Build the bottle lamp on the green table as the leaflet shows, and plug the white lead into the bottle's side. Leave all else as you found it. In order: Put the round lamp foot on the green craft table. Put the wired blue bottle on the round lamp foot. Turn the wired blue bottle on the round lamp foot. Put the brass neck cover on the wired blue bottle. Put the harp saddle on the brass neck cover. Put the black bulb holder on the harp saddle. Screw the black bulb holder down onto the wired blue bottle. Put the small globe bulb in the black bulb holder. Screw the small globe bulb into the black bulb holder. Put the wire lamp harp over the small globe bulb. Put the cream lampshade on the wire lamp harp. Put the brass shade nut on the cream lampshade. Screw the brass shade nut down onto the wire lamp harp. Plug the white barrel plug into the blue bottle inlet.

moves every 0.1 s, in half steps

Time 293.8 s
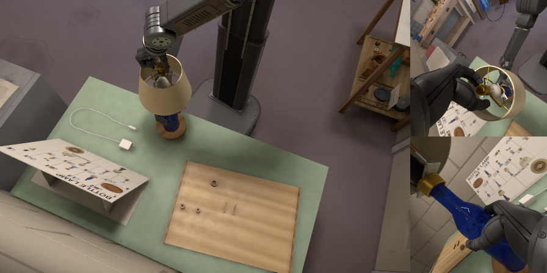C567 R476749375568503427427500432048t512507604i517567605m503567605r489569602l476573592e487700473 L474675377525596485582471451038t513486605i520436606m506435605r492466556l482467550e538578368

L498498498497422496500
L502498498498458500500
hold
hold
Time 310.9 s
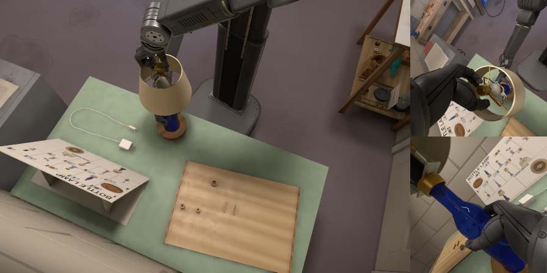C567 R476749375568503427427500432048t513506604i518567605m504567605r489569602l476571592e487700473 L474674377527595484583468453037t513485605i520436605m505436605r492466555l482467550e541585361

L500498500502406502500
L500498498500444502500
hold
hold
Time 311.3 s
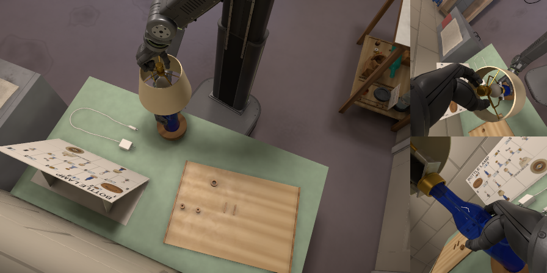C567 R476749375568503427427500432048t513506604i518567605m504567605r489569602l476571592e487700473 L474674377530595494594469482037t513485605i520436605m505436605r492466555l482467550e537575372

hold
hold
Lt500497500i500503500m500503500
L501498506t500495500i500505500m500505500
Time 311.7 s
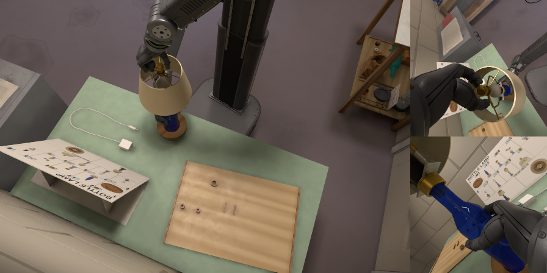C567 R476749375568503427427500432048t513506604i518567605m504567605r489569602l476571592e487700473 L474674377530595494594469483034t513484605i520437605m505437605r492466555l482467550e537574372

Lt500495500i500506500m500505500
Lt500495500i500506500m500505500
Lt500496500i500506500m500505500
Lt500496500i500506500m500505500
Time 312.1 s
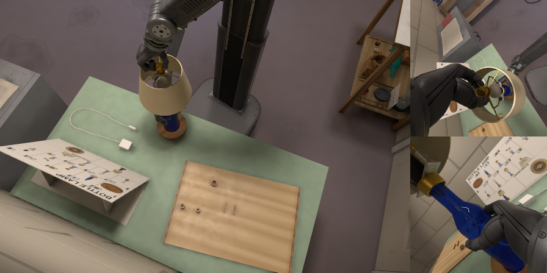C567 R476749375568503427427500432048t513506604i518567605m504567605r489569602l476571592e487700473 L474674377530595494594469482022t513479605i520444606m505444605r492466555l482467550e536574372

L502500502500502500500t500496500i500506500m500505500
L502500502500508500500t499500500i500501500m500505500
L502500502500532500500t500496499i499503499m500502499
L503500504500562500500t501488497i499506498m500503498r500500498l500500498
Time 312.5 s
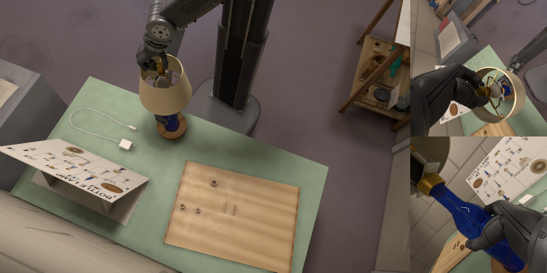C567 R476749375568503427427500432048t513506604i518567605m504567605r489569602l476571592e487700473 L474674378529595491591469473020t513479605i520446606m505446606r492466555l482467550e537575371

L503500506500596500500t501482495i499509497m500506497
L505498503500620500500t501486496i499508498m500505498r500500497l501500498e528598418
L507498503500634500500t501486496i498509497m500506498l501499498
Rt500517499m499495499r501497500l501496501 L506498501500640500500t501484495i498510497m499507497r500500498
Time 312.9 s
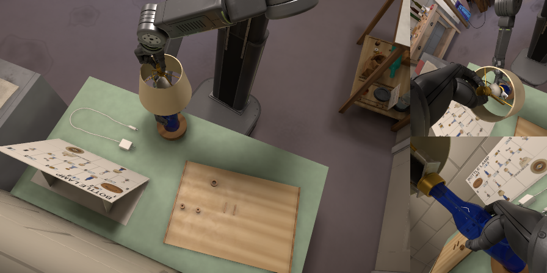C567 R476749375568503427427500432048t513506604i518567605m504567605r489569602l476571592e487700473 L474674377517595474554469422018t513477604i520446606m505446605r492466552l483466547e541589359

L507498503500642500500t501483495i498511497m499508497r500500498l500500498
L507498503500642498500t501482495r500500498l500500498
L507498503500642498500i498511496m500508497r500500498e464538503
Rl501497500 L506498501500642498500r500500498l500500498
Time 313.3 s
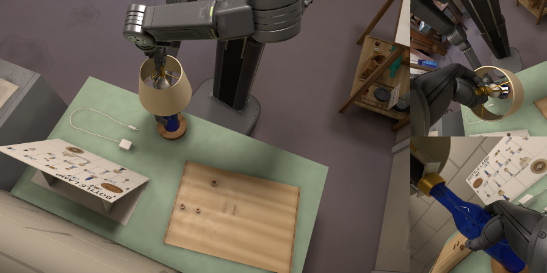C567 R476749375568503427427500432048t513506604i518567605m503567605r490569602l477571592e487700473 L474674377493595469481468407017t513476604i520447606m504447605r492466550l482466545e538599355

L504498501500642498500e458496524
L504498501500640498500r500499498l500500498e456472537
L504496499500630498500e459454544
L504496499500612498500t500487496i499508498m500506498e469456540
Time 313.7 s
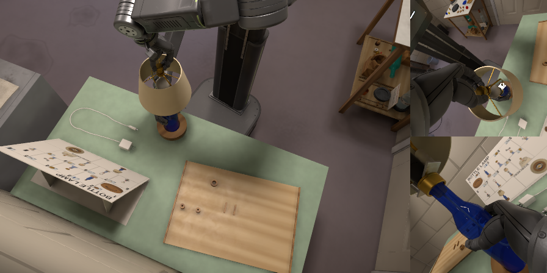C567 R476749375568503427427500432048t513506604i518567605m503567605r490569602l477571591e487700473 L474674377474595482421468448017t513476604i520446606m505447605r492465548l482466543e531597360

Rl500496501 L504496499500576498500t500496499i500503499m500502499r500501500l500500501
Lt500501500i500499500m500499500r500501501
L502498502500516500500t500502500m500499500
Lt500502500i500498500m500499500
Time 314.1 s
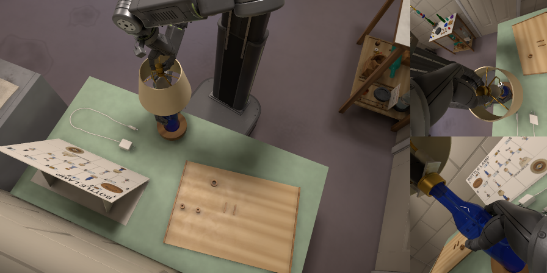C567 R476749375568503427427500432048t513506604i518567605m503567605r490569602l476571592e487700473 L474674377471595489410469469021t514478605i520445606m504445605r492466549l482466544e529593363

Lt500502500i500498500m500498500
Lt500505500i499493500m500494500r500500501l500500501
Lt499508500i499491500m500492500r500500503
Lt499506500i500493500l500500501
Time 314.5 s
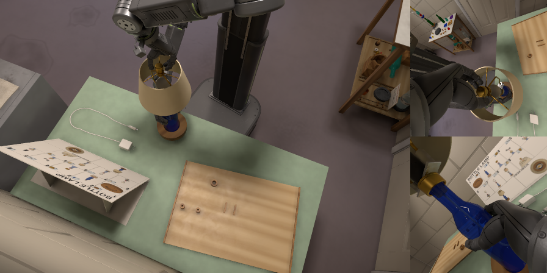C567 R476749375568503427427500432048t513506604i518567605m503567605r490569602l476571592e487700473 L474674378471595489410469470034t513484605i520437606m505438605r492466551l482466545e529593363

Lm501496500r500501503l500500501
L502498502500482500500r500500502l500500501
L503498504500450500500l500500501
L501498504500416500500r499500502l500500501e508494499
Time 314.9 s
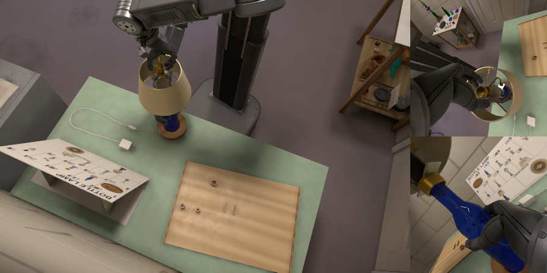C567 R476749375568503427427500432048t513506604i518567605m503567605r490569602l476571592e487700473 L474674378473595485416469456038t513486605i520435606m505436605r492466553l482466546e529593363

L499500504500386502500r499500502l501501504
L497500505500370502500l500500501e524500486
L497498505500362502500l500500501e540522464
Rt498517498l501497500 L498498502502360502500l500500501e550538452
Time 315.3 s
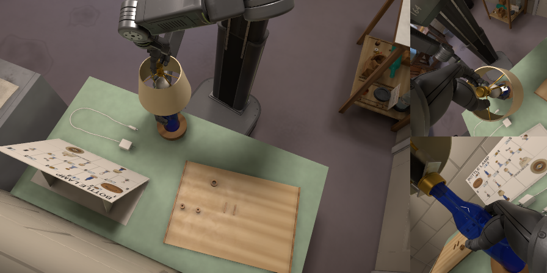C567 R476749375568503427427500432048t513506604i518567605m503567605r490569602l476571592e487700473 L474674378489595469467468411038t513486605i520435606m505436605r491467555l482467548e533593361

L498498500502358502500e550524460
L498500500502358502500
L496500501500356502500
L496498501500356502500e523450514
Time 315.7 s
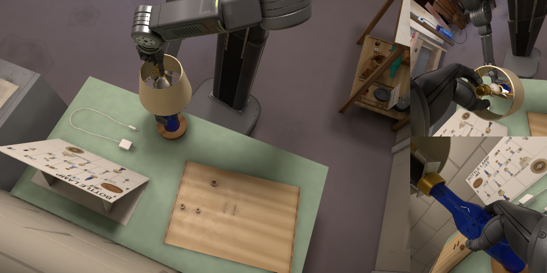C567 R476749375568503427427500432047t513507604i518567605m503567605r490569602l477571591e487700473 L474674377511595470534468412038t513486605i520435606m505436605r491467555l482467550e540593357

Rm501496499l500496501 L496498501500358502500
L498498500502366502500
L498498502502380502500e472410580
L500498500502406502500
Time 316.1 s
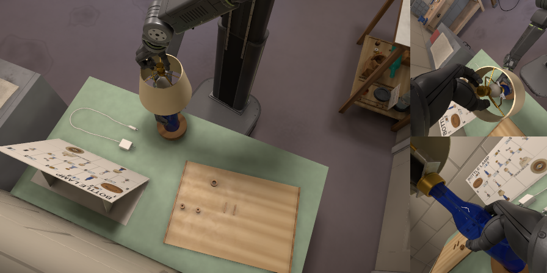C567 R476749375568503427427500432047t513507604i518566605m504567605r490568602l476571592e487700473 L474674378529595489589469467038t513486605i520435606m505436605r491467555l482467550e540581364

L500498498500444502500
hold
hold
L502498500500498500500
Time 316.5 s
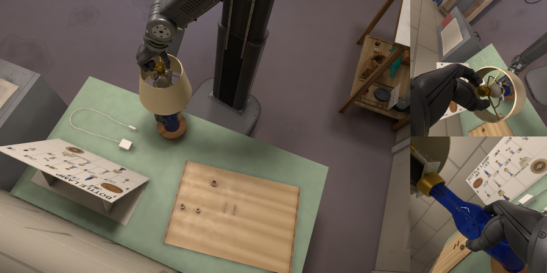C567 R476749375568503427427500432047t513507604i518566605m504567605r490568602l476571592e487700473 L474674377530595494594469482038t513486605i520435606m505436605r491467555l482467550e536575372

hold
hold
L503500506t500497500i500505500m500503500
Lt500495500i500507500m500505500
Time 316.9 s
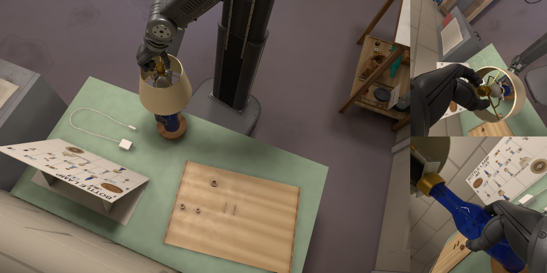C567 R476749375568503427427500432047t513507604i518566605m504567605r490568602l476571592e487700473 L474674378530595494594469483035t513485605i520438606m505437605r491467555l482467550e536574372

Lt500495500i500507500m500505500
Rt500517499r500497499l500497501 Lt500495500i500507500m500505500
Lt500495500i500507500m500505500
L500500502500502500500t500495500i500507500m500505500
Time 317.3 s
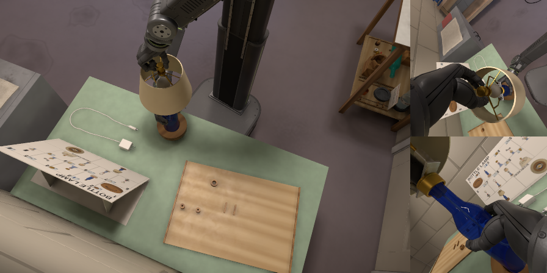C567 R476749375568503427427500432047t513506604i518566605m504567605r490568602l476571592e487700473 L474674378530595494594469483022t513479605i521445606m505443605r491467555l482467550e536574373

Lt500495500i499503499m500506500
L503500504500508500500t500500499m500506500
Rl501498500 L503498504500532500500t500498500i499503499m500501500
L503498506500562500500t501491498i499509498m500503498
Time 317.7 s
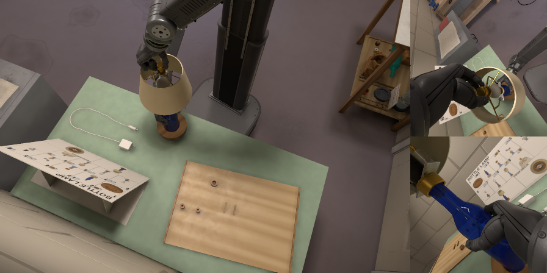C567 R476749375568503427427500432047t513506604i518566605m504567605r490568602l476572592e487700473 L474674378530595492592469477020t513479605i520446606m505447606r491467555l482467550e537575371

L503498506500596500500t501483496i499511498m499506497r500500498l500500498
L505498503500620500500t501479493i498513496m499509496l501500498e527600416
Rt501517499l500497501 L507498503500634500500i498513496r500500497
L508498501500640500500l501499498
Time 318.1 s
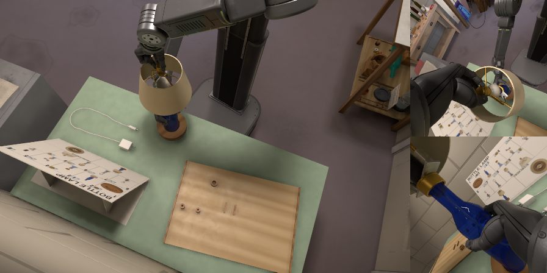C567 R476749375568503427427500432047t513507604i518566605m504567605r490569602l477572592e487700473 L474675378518595474554468422016t513476604i521447606m505447605r491467553l482467548e541589359

L507498503500642500500i498513495m500509496r500500498
L507498505500642500500t501482494r500500498l500500498
L507498503500642500500e466538502
L507496503500642498500i498511496r500500498l500500498
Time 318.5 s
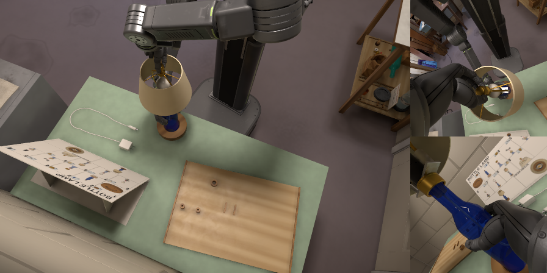C567 R476749375568503427427500432047t513507604i518566605m504567605r490568602l477572592e487700473 L475675378496595468490468406015t513476604i521449606m505447605r491467551l482467546e538599355

L506496501500644498500e456494526
L504496501500640498500r500499498l500499498e456472537
L504496499500628498500e460460540
L504496501500610498500t501486496i497509497m500507497e468458538
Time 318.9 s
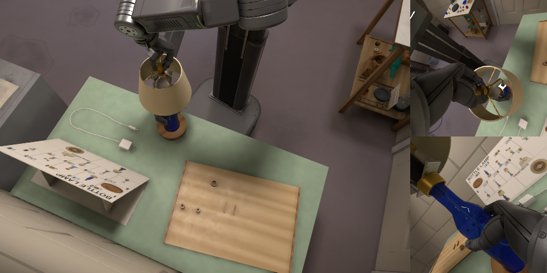C567 R476749375568503427427500432047t513507604i518566605m504567605r490568602l477572592e487700473 L474675378474595482421468448015t512476604i522449606m505447605r492466549l482466543e532597360

L504496501500576498500t500496499i499502499m500503499l500500501
Lt500501500i500499500m500499500r500501501
L504496499500516500500t500502500i501498500
Lt499502500i500498500m500499500
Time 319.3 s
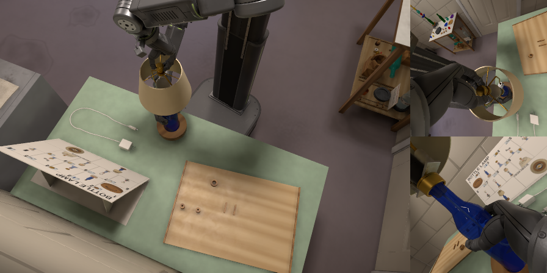C567 R476749375568503427427500432047t513506604i518566605m504567605r490568602l477572592e487700473 L474674378470595489410469469019t513478604i522447606m505445606r492467549l482466544e529593363

Lt499502500i500498500m500498500
Lt500506500i500493500m500494500r500500501
Lt500509500i499489499m500491499r500500502l501502502
Lt500507500r500499504l500501503
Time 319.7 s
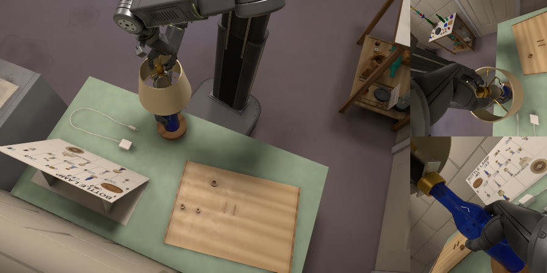C567 R476749375568503427427500432047t513506604i518566605m504567605r490568602l477571592e486700473 L475674378470595489410469469033t512484604i521438605m505438605r492467551l482467546e529593363

Lt500503500i499495500m501496500
L501500504500482500500i499499500r500499503l500500503
L501500504500452500500r500500502e500496502
Rr499497500l500498500 L499500504500416500500
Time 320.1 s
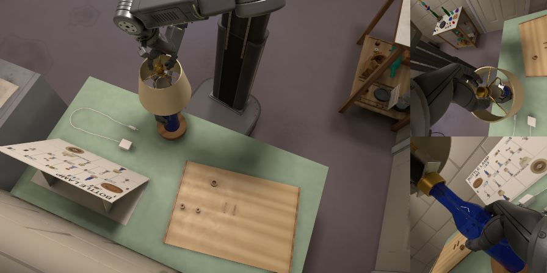C567 R476749375568503427427500432047t513506604i518566605m504567605r490568602l477571592e486700473 L474674378472595485416468456037t512486604i520436605m505436605r492466555l482467549e529593363

L499498504500388500500r500500501l500500501
L499498504500370502500e525502483
L497498505500362502500e541520466
L498498502500358502500e551536454
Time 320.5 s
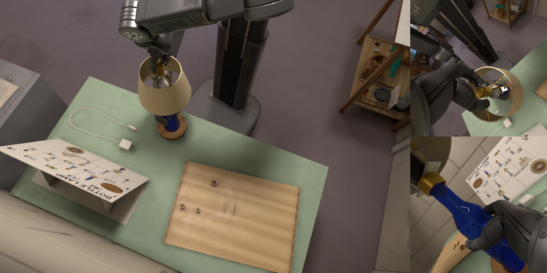C567 R476749375568503427427500432047t513507604i518566605m504567605r489568602l477571592e487700473 L474674378486595471458468415037t512486604i520436605m506436605r492466555l482467550e533593361

L496498503502358502500e550522462
L498500500502358502500
L496498501502358502500
L496498501500356502500e523450514
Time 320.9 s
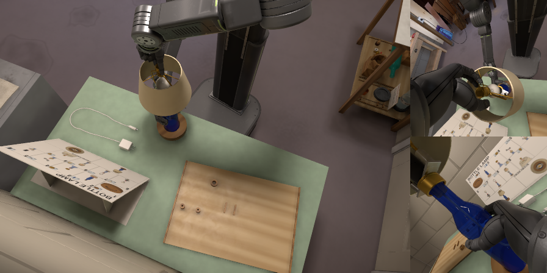C567 R476749375568503427427500432047t513507604i518566605m504567605r489568602l477571592e487700473 L474675377511595470534468411037t512486604i520436605m506436605r492466555l482467550e540593357

L496498501500356502500
Rt499517499m499496499r501497500l500497500 L498498500502364502500
L498498502502380502500e472410580
L500498500502408502500
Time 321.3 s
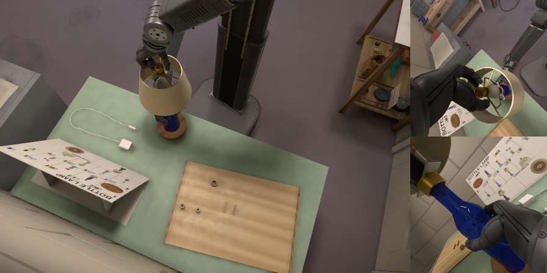C567 R476749375568503427427500432047t513507604i518566605m503567605r490568602l477571591e487700473 L474675378529595489589469467037t512486604i520436605m506436605r492466555l482467550e540581365

L500498498500444502500
hold
hold
hold
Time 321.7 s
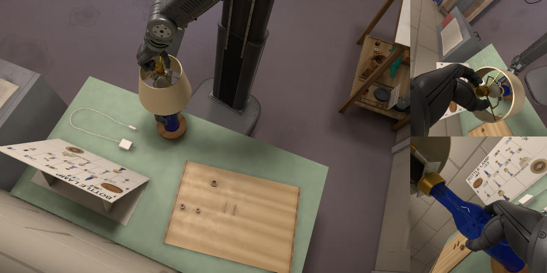C567 R476749375568503427427500432047t513507604i518566605m503567605r490568602l476571591e487700473 L474674378530595494594469483037t512486604i520436605m506436605r492466555l482467550e536574372

hold
Lt500497500i500502500m500503500
Rt499517499i500492499l500496501 L500498500t500495500i500505500m500505500
Lm500505500
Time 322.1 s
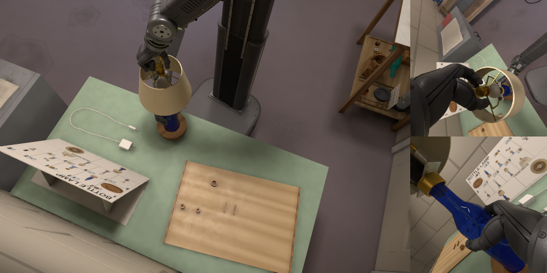C567 R476749375568503427427500432047t513507604i518566605m503567605r490568602l476571591e487700473 L474674378530595494594469483033t512484604i520438605m506438605r492466555l482467550e536574373

Lt500496500i500505500m500506500
Lt500496500i500505500m500505500
Rm501496499r500497500l500498500 Lt500496500i500505500m500506500
L500498502500502500500t500496500i500505500m500506500
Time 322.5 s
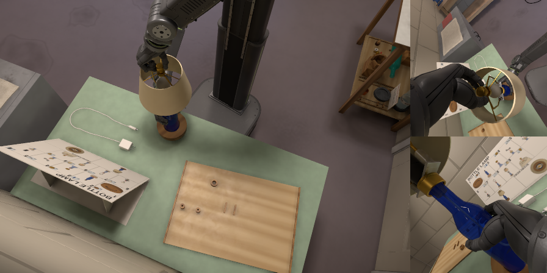C567 R476749375568503427427500432047t513506604i518566605m503567605r490568602l476571592e487700473 L474674377530595494594470483021t513479605i520445605m506445606r492466555l482467550e536574372

L500498502500508500500t500496500i500505500m500504500
L503498504500532500500i500501500m500502499
Rl500496501 L503500504500562498500t501490497i499504498m499505497r500500499l501500499
L503500506500598498500t501483495i499507498m499508496r500500497l501500498
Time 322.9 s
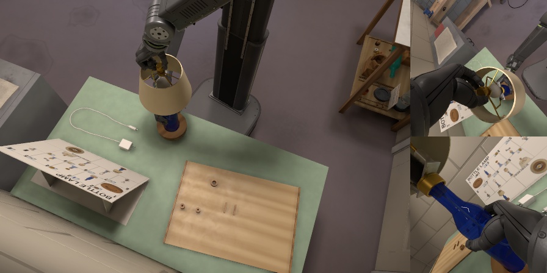C567 R476749375568503427427500432047t513507604i518566605m504567605r490568602l476571592e487700473 L474674378529595487587469463019t513477605i520446605m505446606r492466555l482467549e538577368

L505498503500620500500t501485495e528598418
L507498503500634500500t500488496i499506498m500507497l501500498
Rl500498500 L506498501500640500500t500487496i498507498r500500498l501500498
L506498501500642500500t500485495i498508497m500508496r500500498
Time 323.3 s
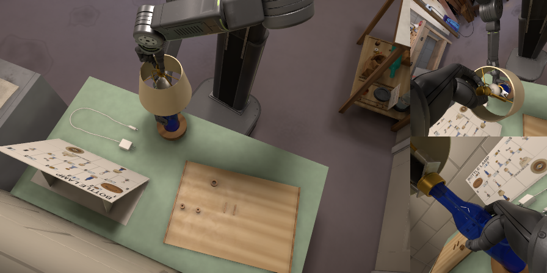C567 R476749375568504427427500432047t513507604i518566605m504567605r490568602l476571592e487700473 L474674377512595471537468413018t514477604i520446605m505446605r492466552l483467546e541593357

L507498503500642500500t500484495r500500498l500500498
Rl500496501 L507498503500642500500r500500498l500500498e466536502
L507496503500642498500r500500498
L504496501500642498500e458496524
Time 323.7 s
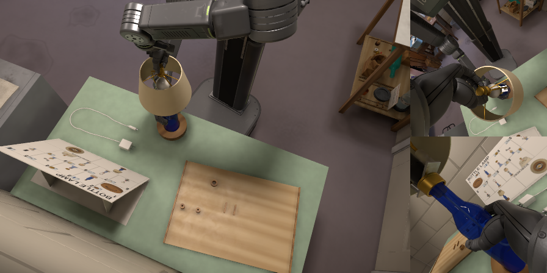C567 R476749375568503427427500432047t513507604i518566605m504567605r490568602l476571592e487700473 L474675377487595471462468413018t514476604i520446605m505446605r492466549l483467544e537600356

Rl500498500 L504496501500640498500e456474537
L504496499500630498500t499484495m500508497r500499498l500499499e462462539
L504496499500612498500t499488497i499506498m500506498r500499499e469458540
L504496499500576498500t500496499i500502499m500502499r499500500l501500500
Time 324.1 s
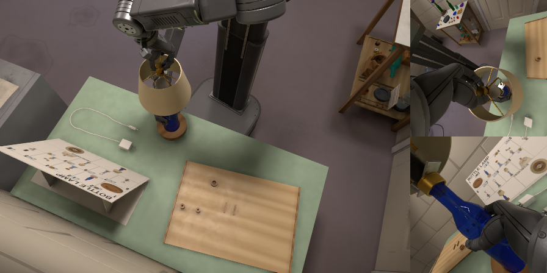C567 R476749375568503427427500432047t513507604i518566605m504567605r490568602l477571591e487700473 L474674377472595486414469459018t513477604i519446605m505446605r492466548l482466544e530595361

Rl500496501 L504498501500540500500t500501500i500499500m500499500r500501501l500501501
L502498502t500501500i500499500
Lt500502500i500499500m500499500
Rl500498500 Lt500502500i500498500m500498500
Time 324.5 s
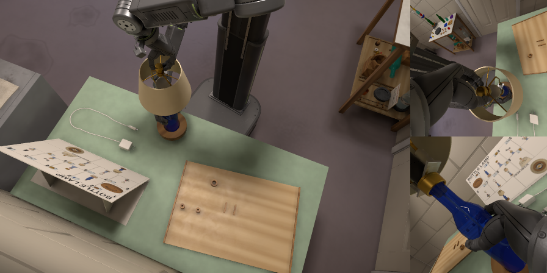C567 R476749375568503427427500432047t513507604i518566605m504567605r490568602l476571592e487700473 L474674377470595489410469469022t514479604i520443605m505444605r492467549l482467544e529593363

Lt500506500i500494500m500493500r500500501l500500501
Lt500507500i500493500m500492500r500500503
Lt499505500l500499503
Rl500496501 Lr500501502l500500503
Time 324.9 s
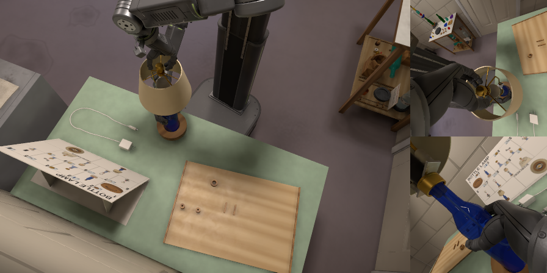C567 R476749375568503427427500432047t513507604i518566605m504567605r490568602l476571591e487700473 L474674377470595489410469469036t513485604i520437605m505436605r492467552l482467546e529593363

L502498502500486500500r500500502
L502498502500454500500l501501502e502496500
L501500504500420500500r500500502l500500501
Rl500498500 L499500504500390500500l500500502
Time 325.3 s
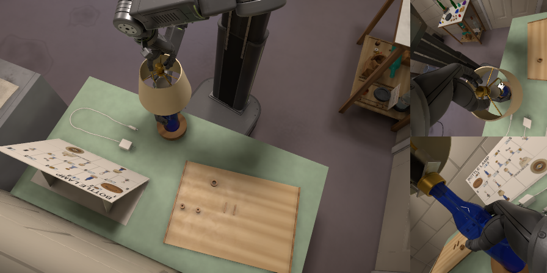C567 R476749375568503427427500432047t513507604i518566605m504567605r490568603l476571592e487700473 L474674377475595481423468445037t513485604i520436605m505436605r492467554l482468549e530593363

L499500504500372502500r500500501e522498486
L497498505500362502500r499499501e537516469
L498498502500358502500e551536454
Rl500496501 L498498502502358502500r500499501e550526460
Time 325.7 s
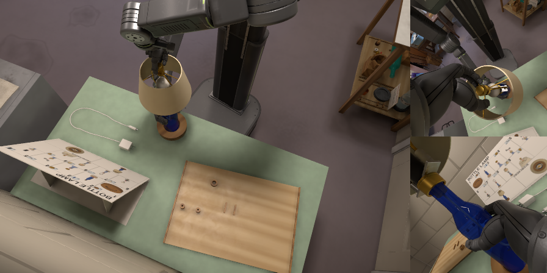C567 R476749375568503427427500432047t513507604i518566605m504567605r490568603l476571591e487700473 L474674377495595468484467407037t513485604i520436605m505436605r491466555l482467550e535594359

L498498500502358502500
L496498501502358502500
L496498501500358502500e524454510
Rl500498500 L496498503500358502500
